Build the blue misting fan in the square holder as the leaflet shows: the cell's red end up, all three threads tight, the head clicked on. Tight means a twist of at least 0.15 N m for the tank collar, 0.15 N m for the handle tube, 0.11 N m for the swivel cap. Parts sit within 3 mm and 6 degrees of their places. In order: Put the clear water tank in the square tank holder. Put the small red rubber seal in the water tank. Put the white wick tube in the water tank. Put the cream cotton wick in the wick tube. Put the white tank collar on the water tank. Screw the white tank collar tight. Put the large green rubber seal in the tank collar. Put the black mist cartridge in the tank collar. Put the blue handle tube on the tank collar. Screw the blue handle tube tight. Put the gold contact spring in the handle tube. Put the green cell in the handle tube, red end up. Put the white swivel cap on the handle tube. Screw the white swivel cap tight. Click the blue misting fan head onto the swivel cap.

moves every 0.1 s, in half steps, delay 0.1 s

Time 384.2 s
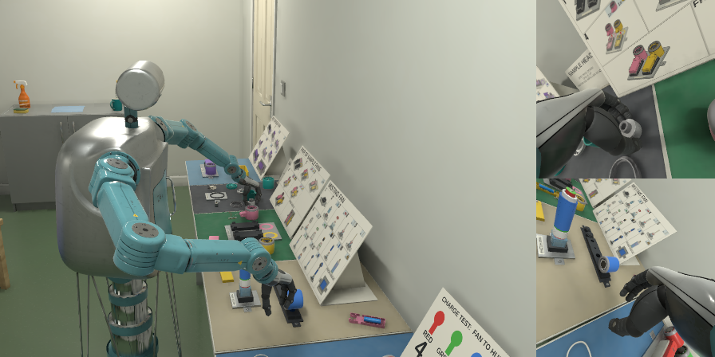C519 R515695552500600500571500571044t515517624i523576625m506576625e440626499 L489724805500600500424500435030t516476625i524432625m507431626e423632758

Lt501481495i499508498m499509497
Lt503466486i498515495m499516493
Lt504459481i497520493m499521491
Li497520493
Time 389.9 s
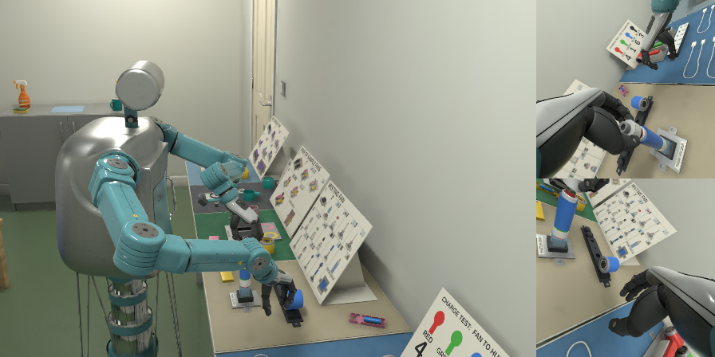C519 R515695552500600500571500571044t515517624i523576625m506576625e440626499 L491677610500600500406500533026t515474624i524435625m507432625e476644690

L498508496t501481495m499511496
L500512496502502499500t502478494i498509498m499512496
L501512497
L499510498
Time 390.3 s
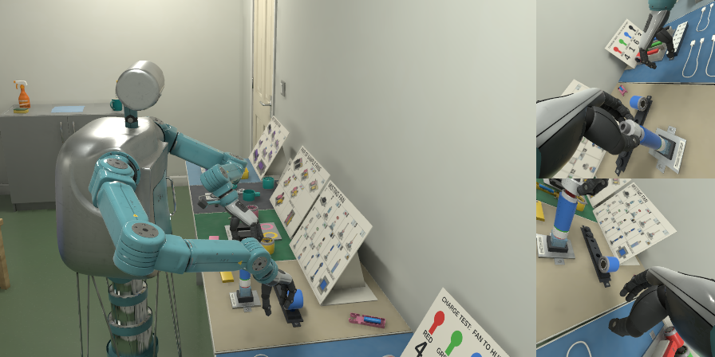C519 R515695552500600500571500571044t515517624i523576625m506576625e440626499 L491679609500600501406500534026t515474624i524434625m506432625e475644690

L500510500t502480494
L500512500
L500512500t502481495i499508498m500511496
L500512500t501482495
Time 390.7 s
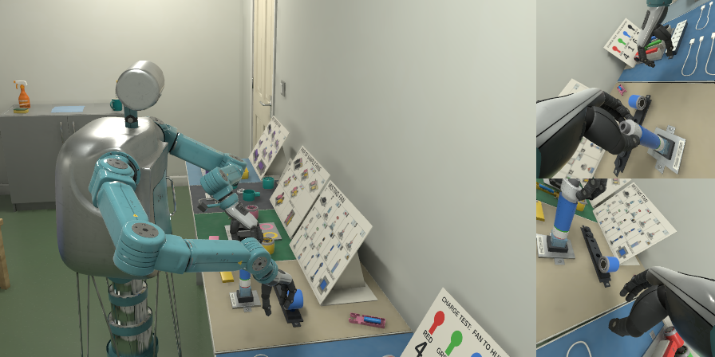C519 R515695552500600500571500571044t515517624i523576625m506576625e440626499 L491682609500600501406500534026t515474624i524434625m506432625e475646690

hold
L500500500t501479494i499509497m499512496
Lt502477493i498510497m499513495
hold
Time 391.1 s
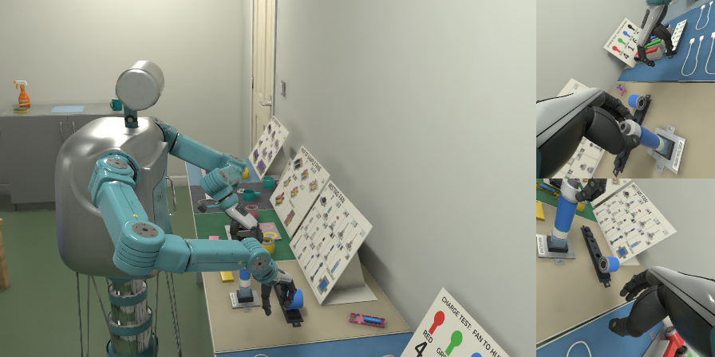C519 R515695552500600500571500571044t515517624i523576625m506576625e440626499 L491682609500600501406500534025t515474624i524435625m506432625e475646690

hold
hold
hold
hold
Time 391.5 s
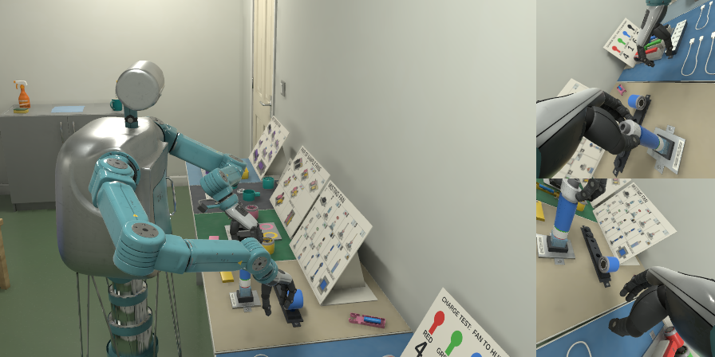C519 R515695552500600500571500571044t515517624i523576625m506576625e440626499 L491682609500600501406500534025t515474624i523435625m506433625e475646690

L500500504498506501500t501481495i499508498m500511496
L501500506498514501500
L501502506498530501500
L499502503500550500500
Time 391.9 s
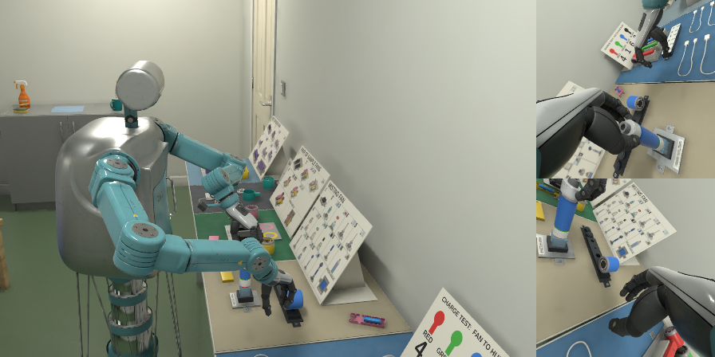C519 R515695552500600500571500571044t515517624i523576625m506576625e440626499 L491682610500600500408500540026t515474624i524435625m506433625e475646692

L500502500501578502500
L500502500501598502500t501478493i499509497m500512495
L501502502500602500500t501476492i499510496m500513495
L501502502498600501500t501474492i498511497e512452525
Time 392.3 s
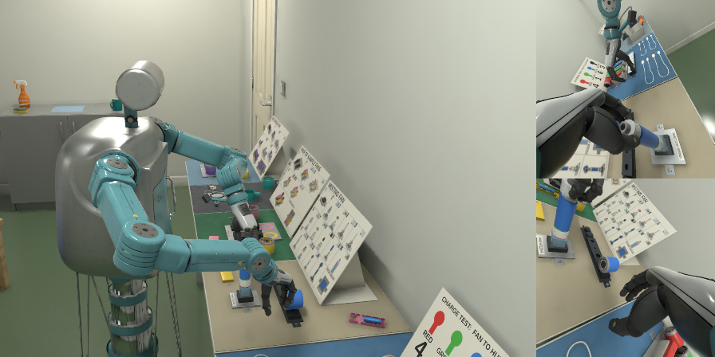C519 R515695553500600500571500571044t515517624i523576625m506576625e440626499 L491682610500600501454499589025t515474624i524435625m507433625e475640704

L501502502498598501500t502473491i498511497m499514495
L503502501498596501500t502471489i498512496m499515494
L502502499500598500500t502472490
L500502500501604502500i498512496e513492434
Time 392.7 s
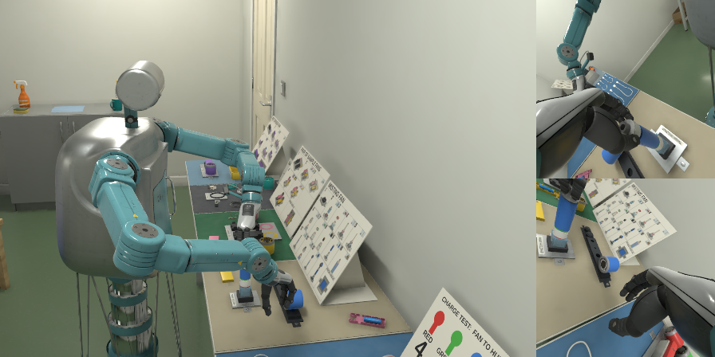C519 R515695553500600500571500571044t515517624i523576625m506576625e440626499 L491682610500600500522500598025t516474624i524435625m506433625e478634701

L500502500501610502500t501473491
L499502498500612500500
L499502498500614500500t501475492i498511497m500514495
L499502498502612499500t501476492i498510497m500513495e498462377
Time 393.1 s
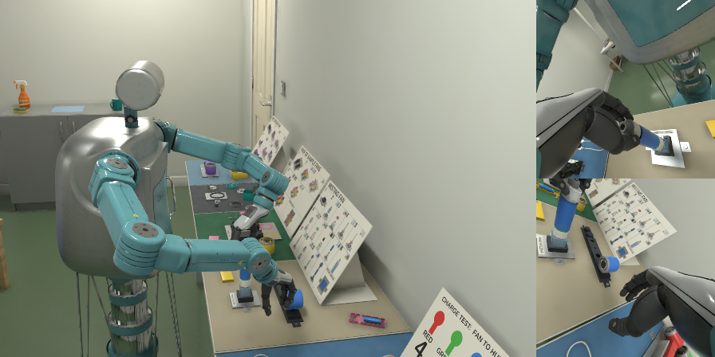C519 R515695553500600500571500571044t515517624i523576625m506576625e440626499 L491682610500600500585500553025t516474624i524435625m506433625e479632681

L497502499503592501500t501477493
L500500500503550501500i498509497m499512495
Lt501478494m499512496
hold
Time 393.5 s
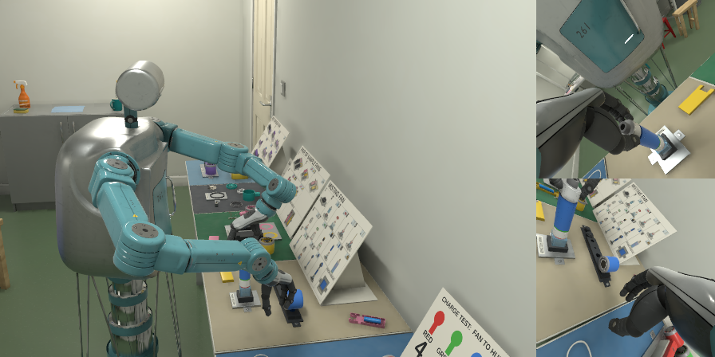C519 R515695552500600500571500571044t515517624i523576625m506576625e440626499 L491682610500600500599500514025t515474624i523435625m506433625e478628667

L498502501t501477493
hold
L500502500500500500500t500482495i499507498m500510496
Lt500480494i499508498m500511496
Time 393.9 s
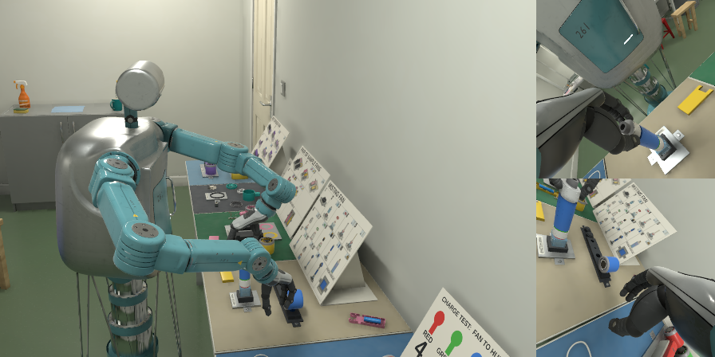C519 R515695552500600500571500571044t515517624i523576625m506576625e440626499 L491682610500600501599500514025t515474624i523435625m506433625e478628667

Lt500486497i499506499m500508498
Lt500497500i500501500m500502500
L500500500500498500500t500501500i500499500m500499500
L500502500500492500500t500501500m500499500
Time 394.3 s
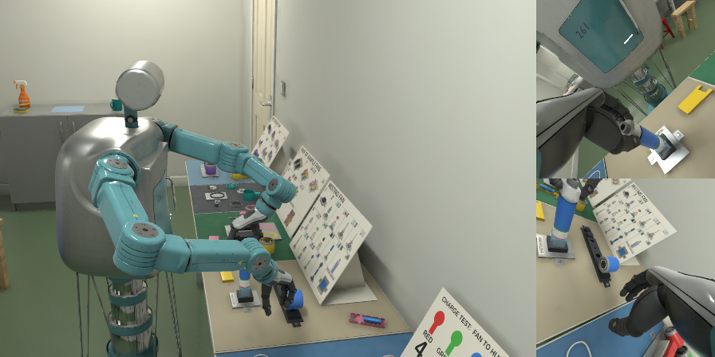C519 R515695552500600500571500571044t515517624i523576625m506576625e440626499 L491682610500600500599500514028t515476625i524434625m506432626e478628668

L500502500500482500500t500501500i500498500m500498500
L500500500500466500500t500502500i500497500m500497500e507502539
L500500500500446500500t500506500i500493500m500494500
L500500500500422500500t500505499
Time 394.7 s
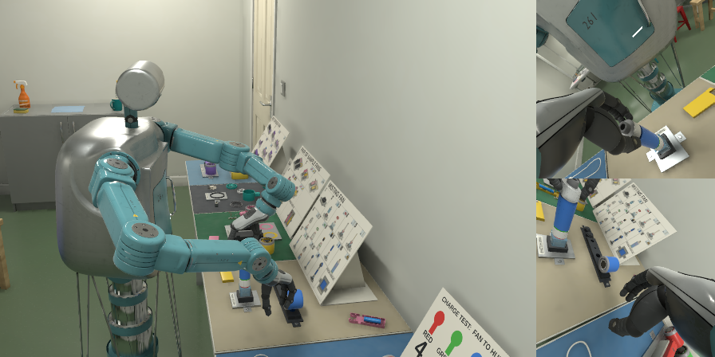C519 R515695552500600500571500571044t515517624i523576625m506576625e440626499 L491682610500600501593499538034t515478625i524430625m506428626e479629675

L500500500500404500500t500503499m500497499e504508604
L501500502498396501500
L500500500498398501500t500499500
L500498500498404501500e494480578
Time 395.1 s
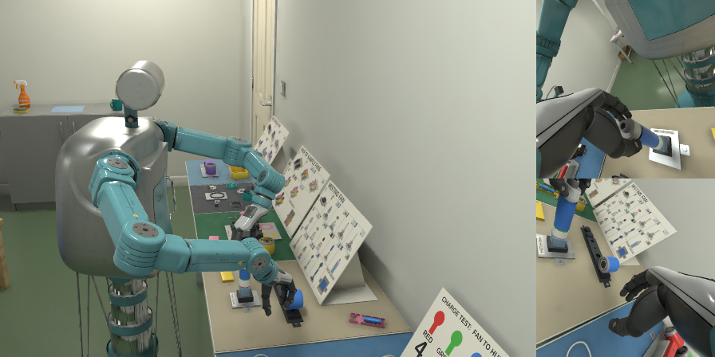C519 R515695553500600500571500571044t515517624i523576625m506576625e440626499 L491682610500600501545499589041t515481624i524426625m506425625e480630696

L500498500497408499500
L500500500497412499500e495480542
L497500499498416501500
L500500500499414503500
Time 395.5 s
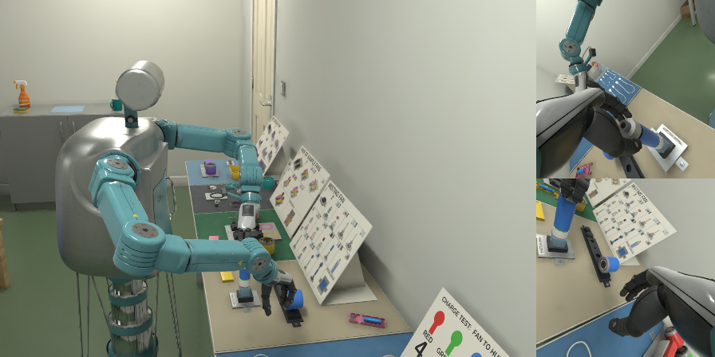C519 R515695553500600500571500571044t515517624i523576625m506576625e440626499 L491682610500600501483499599040t515481624i524426625m506425625e479625705

L502500499500410500500
L502500499499406498500
L502498499499400498500
L502498499500396500500
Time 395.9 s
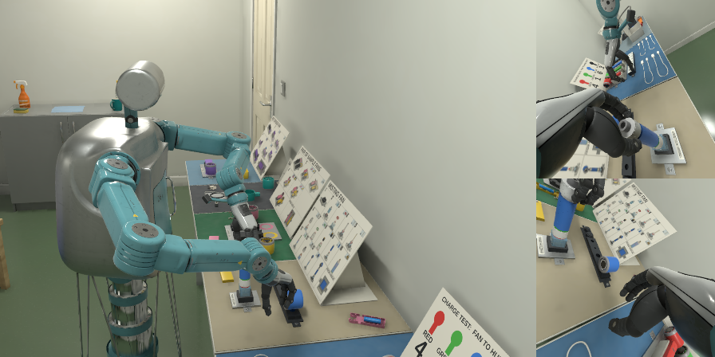C519 R515695553500600500571500571044t515517624i523576625m506576625e440626499 L491682610499600500426500567040t515481624i524426625m506425625e479630700

L502500499500396500500
L500500500500408500500
L500500500502444499500
hold
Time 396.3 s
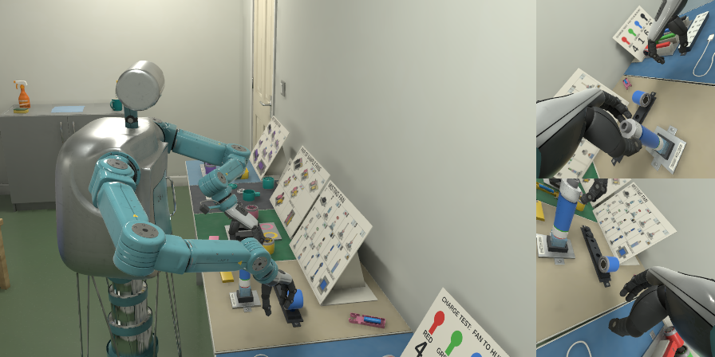C519 R515695552500600500571500571044t515517624i523576625m506576625e440626499 L491682610500600499401500512040t515481624i524426625m506425625e478637686

hold
hold
hold
Lt500496500i500503500m500503500
L500500500500502500500t500491500i500509500m500508500
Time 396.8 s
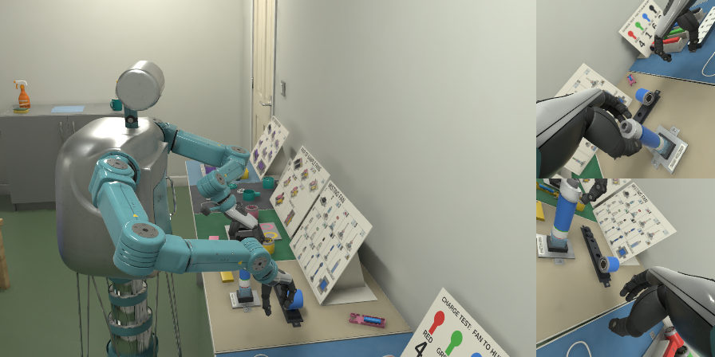C519 R515695552500600500571500571044t515517624i523576625m506576625e440626499 L491682610500600500401500511039t515480624i524426625m506426625e478637686

L500500500500506500500t500496500i500501500m500501500
L500500500500514500500t501483496i499508498m500507498
L500500500500532500500t503469489i498514496m499513495e503486530
L500502500500552500500t505459481i497522493m499520492
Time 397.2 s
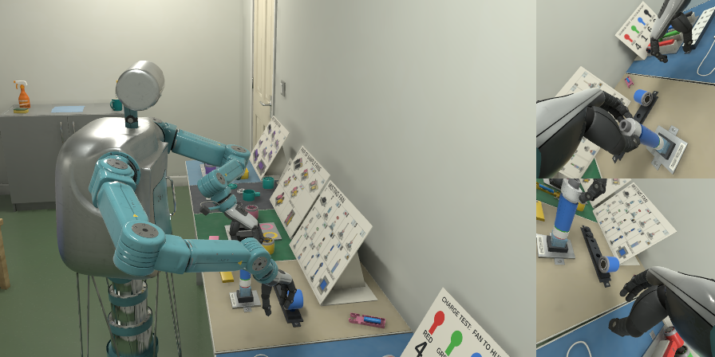C519 R515695552500600500571500571044t515517624i523576625m506576625e440626499 L491682610500600500403500523027t516472624i524431625m506430624e479635689

L498502501500574500500t504462482
L498500501500592500500t504462482i497523492m500520492e499470573
L501502502501602502500
L501502502499602503500
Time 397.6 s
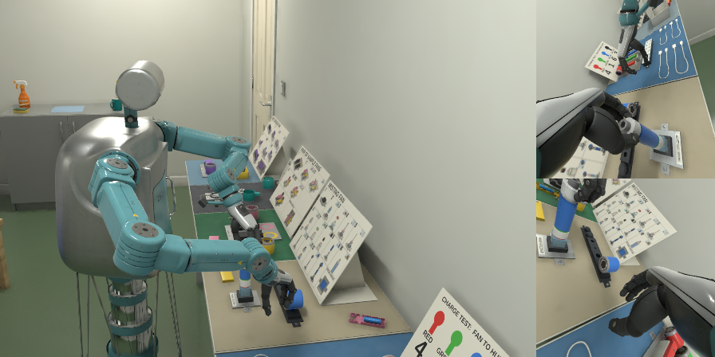C519 R515695553500600500571500571044t515517624i523576625m506576625e440626499 L491682610500600501434499575025t516472624i523431625m506432624e479629701

L500502500499594503500i498522493e503454525
L500502500498586501500
L502500499498580501500t503463483i498521493m499518493
L500500500498580501500t503464484i498520494
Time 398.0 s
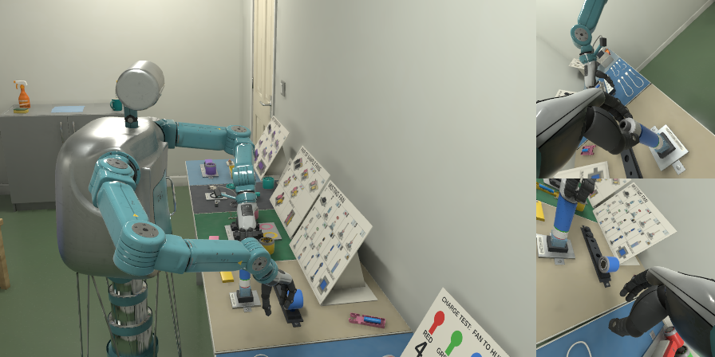C519 R515695552500600500571500571044t515517624i523576625m506576625e440626499 L491682610500600500492500600025t516472624i524432625m506432624e479623704

L499502498500580500500t503465485i498519494m499517494
L500502500500588500500t503466485
L499502498500598500500t503467486i497518494m500516494
L499502498500604500500t503468487
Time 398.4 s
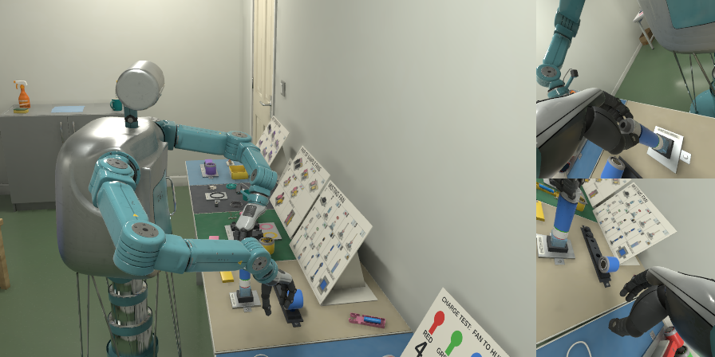C519 R515695553500600500571500571044t515517624i523576625m506576625e440626499 L491682610500600500552500585025t515472624i525432625m506432625e480628694

L497502499502604499500t503469487i497517495m500515494
L498502501502604499500t503470488e496488387
L498502501502602499500i497516495
L498502501502572499500t503471488
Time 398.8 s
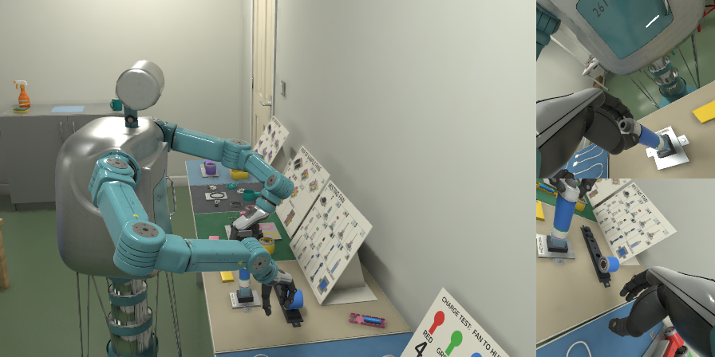C519 R515695552500600500571500571044t515517624i523576625m506576625e441626499 L491682610500600499596501527025t515472624i524432625m506431625e479627672

L500502500502532499500
L501502502
hold
L500502500502500499500t503468487i498518494
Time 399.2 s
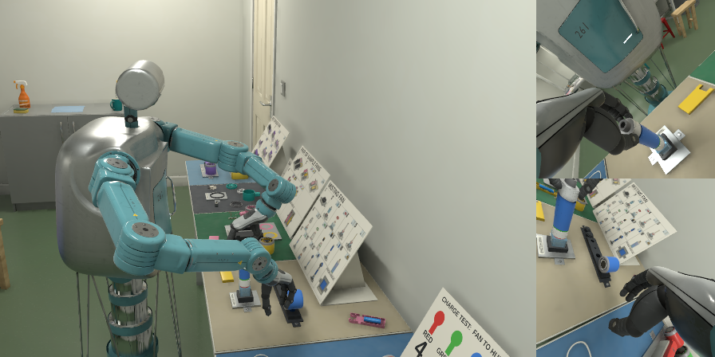C519 R515695553500600500571500571044t515517624i523576625m506576625e440626499 L491682610500600500599500514025t515472624i524432625m506432624e478627667

Lt503469488i498517495
Lt501485496i499508498m500507498
L501500502t500501500i499500500m500501500
L500500500500496500500t500501500i499499500m500499500
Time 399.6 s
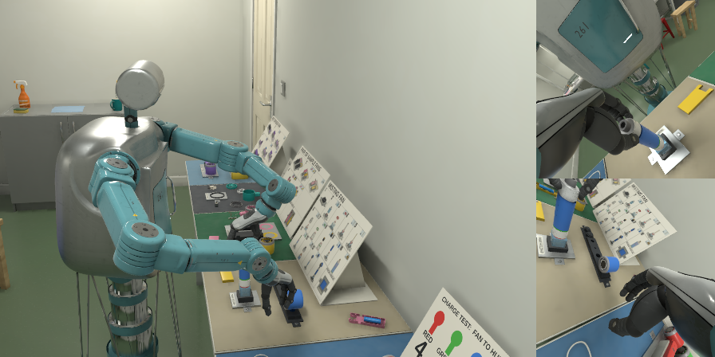C519 R515695553500600500571500571044t515517624i523576625m506576625e440626499 L491682610500600500599500513027t515473624i524432625m506431625e478627667

L500500500500490500500t500501500i500498500m500498500
L500500500500474500500t500501500i500497500m500497500
L500500500500456500500t500502500i500496500m500497500
L501502502500434500500t500507500i500494500m500494500e512504574
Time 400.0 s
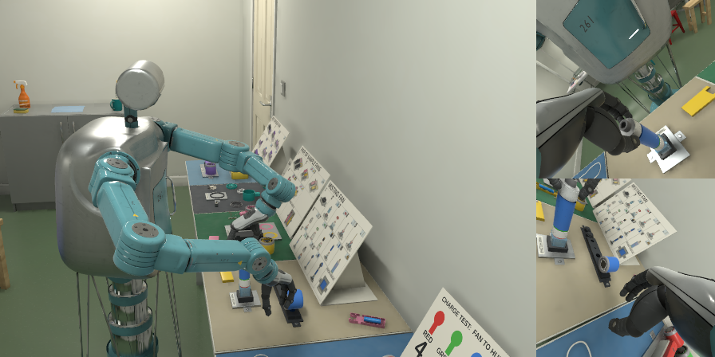C519 R515695552500600500571500571044t515517624i523576625m506576625e440626499 L491682610500600500595500531032t515476624i524428625m506428625e479628673

L501502502500414500500t500506500i500496500m500496500
L501500502500402500500t500504500i500499500m501499500
L500498500498398501500e498494600
L500500500498400501500
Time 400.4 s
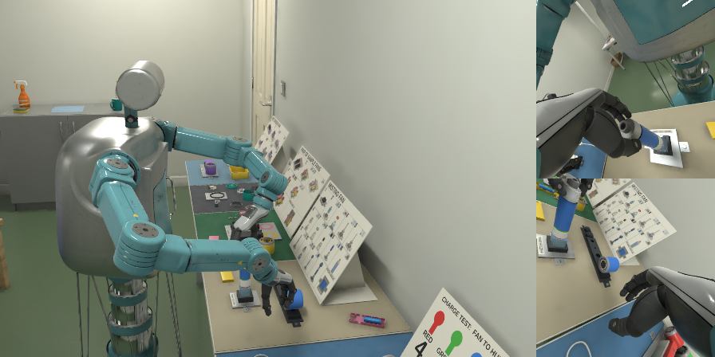C519 R515695553500600500571500571044t515517624i523576625m506576625e440626499 L491683610500600501555499583041t515481624i524425625m506425625e480628693

L500500500498406501500
L500498500498414501500
L499498498498420501500
L497500499498422501500e497488517
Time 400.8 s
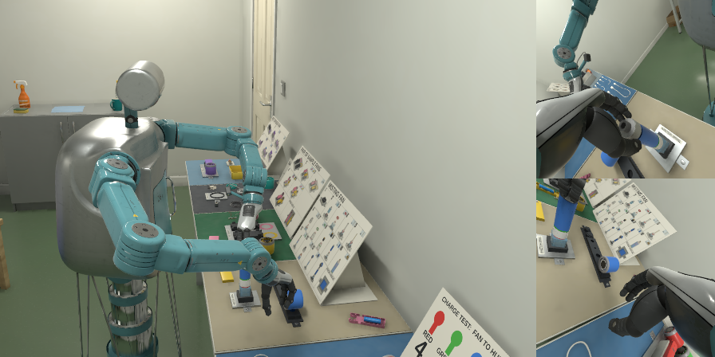C519 R515695553500600500571500571044t515517624i523576625m506576625e440626499 L491682610500600501495499600040t515481624i524425625m507426625e480621703

L498500501500418500500
L500500500500412500500
L504500498499406498500
L504500498499400498500
